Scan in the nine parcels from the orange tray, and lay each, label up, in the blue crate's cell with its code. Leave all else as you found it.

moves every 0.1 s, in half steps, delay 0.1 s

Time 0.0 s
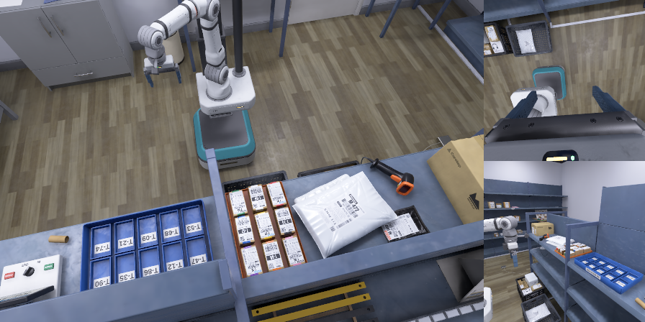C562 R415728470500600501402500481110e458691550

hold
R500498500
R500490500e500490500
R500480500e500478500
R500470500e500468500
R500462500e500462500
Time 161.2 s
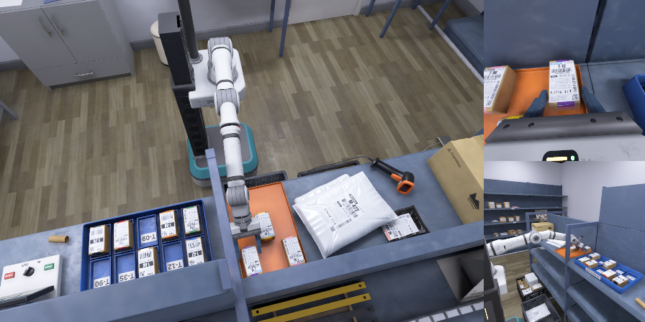C562 R506767297518567428403500476063e484711431

R500500500500500500495
hold
R500500500500500500495
hold
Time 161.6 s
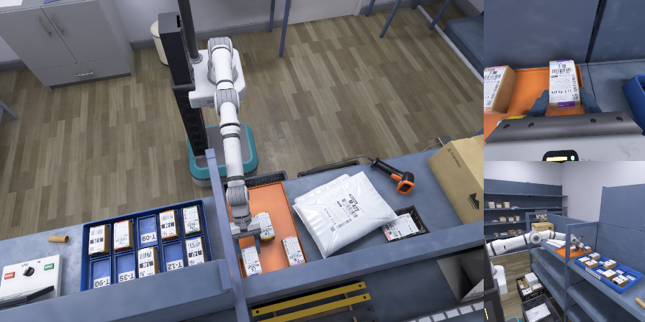C562 R506767297518567428403500476057e484711431

R500500500500500500495
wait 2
R500484500
R502468502
R503456506
R504458513
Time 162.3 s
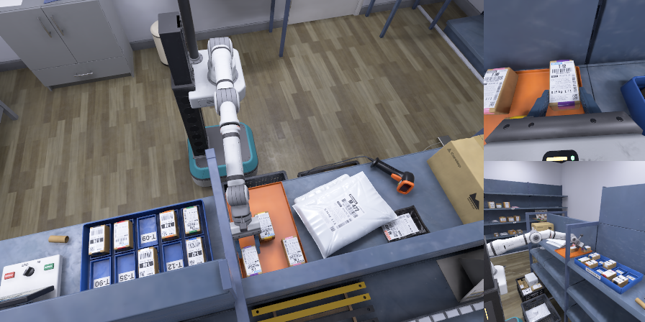C562 R506765297518567428403500476057e484710431

R505462519
R508466525502500500500
R509468533502498500500
R510470537502498500500
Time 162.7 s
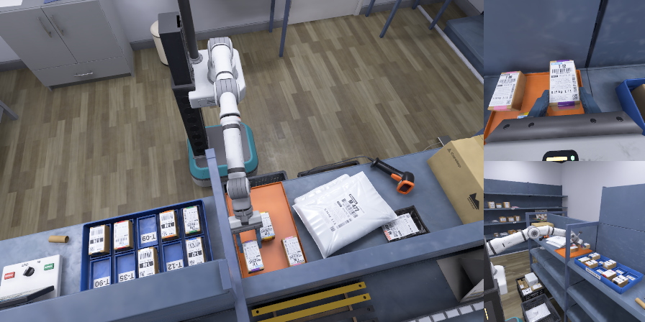C562 R507757301518567428403500476057e484699434

R511472543
R512474549504500499500
R511476553504498499500
R511474555504498499500
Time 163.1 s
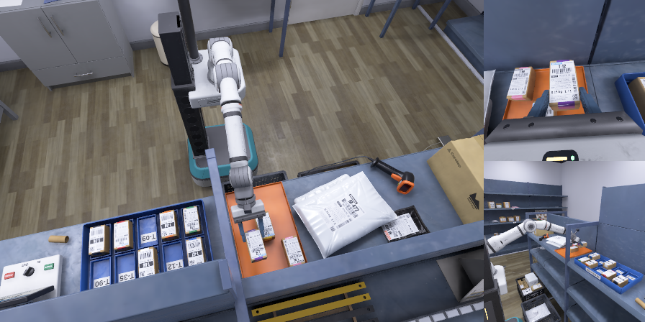C562 R510751310519568430403501475057e485685440

R512478559504498499500
R512480563504498499500
R511480567504498499500
R508478572504498499500
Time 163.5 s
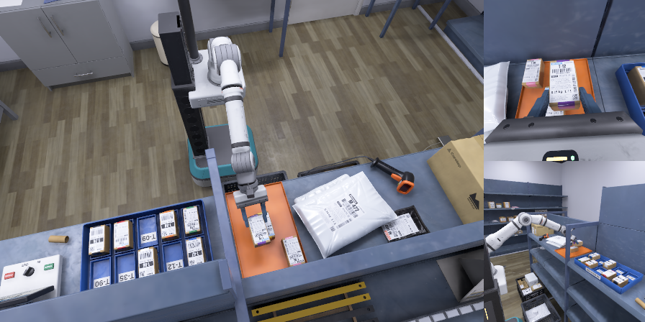C562 R512747323520570432404502473057e485672449

R507480580504498499500
R504482588504498499500
R501482593504498499500
R496482596506498499500
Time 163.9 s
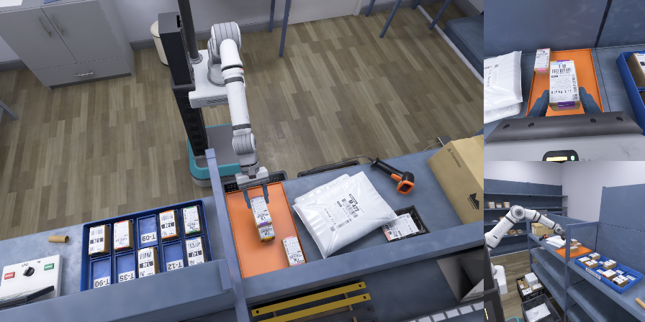C562 R514742339522572434404503472057e485659460

R486484600506498499500
R476486601504498499500
R462490602
R449492598502498500500
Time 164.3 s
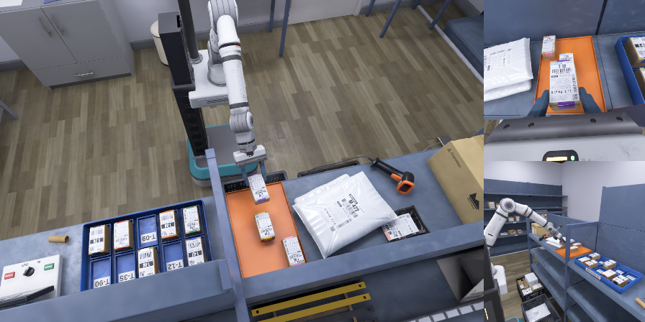C562 R511739361523574436404505471057e482646476

R438496589
R430498580
R430500564
R437502549
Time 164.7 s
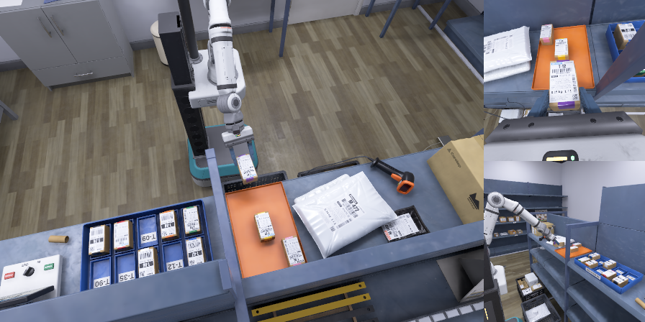C562 R499738380524574437405505470057e476638491

R460502527
hold
hold
hold
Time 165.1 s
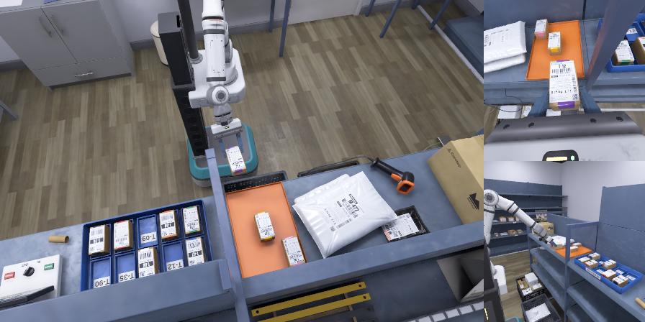C562 R490738387524574437405505470057e473636497

hold
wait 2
R500496500
hold
hold
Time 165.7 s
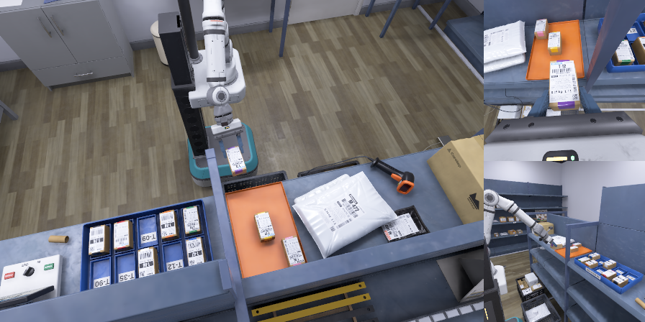C562 R490738387524574437405505470057e473636497

hold
R474500512498502498500
R449502525
R436502529
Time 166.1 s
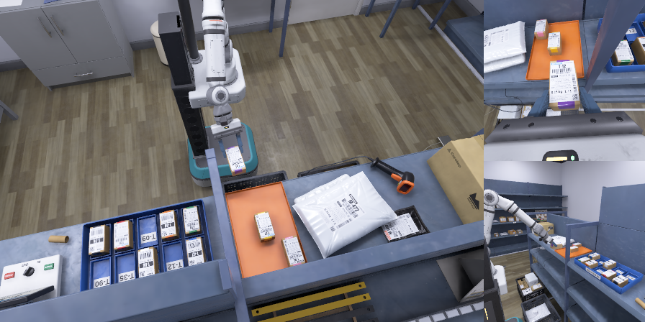C562 R489738388524574437405505471057e472636498

R435504525498502500500
R432506517496502501500
R427506510496502501500
R418508497496502503500
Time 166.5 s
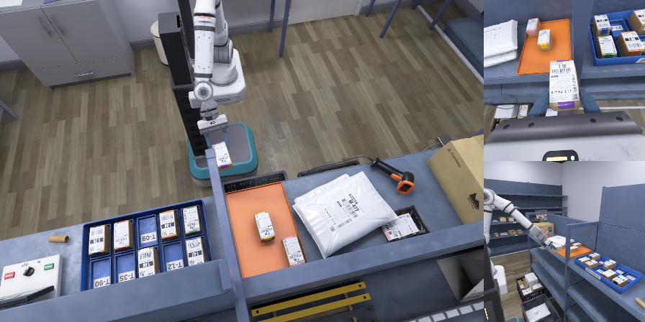C562 R475739393523573435404505472057e468635501

R414510484494504503500
R421510462494506501500
R432510444494506501500
R448510430494504503500
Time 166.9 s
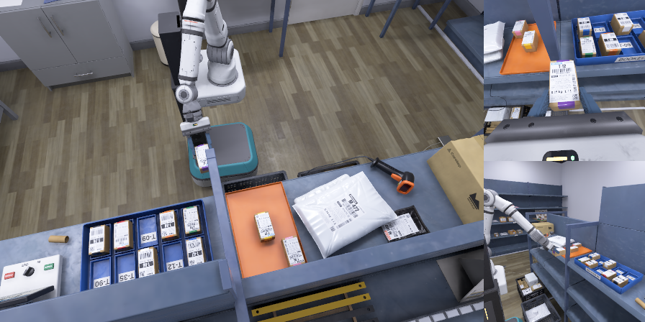C562 R457741390521571432404504474057e463637496

R458508420494504503500
R469504410494504503500
R476504403492504501500
R483504395
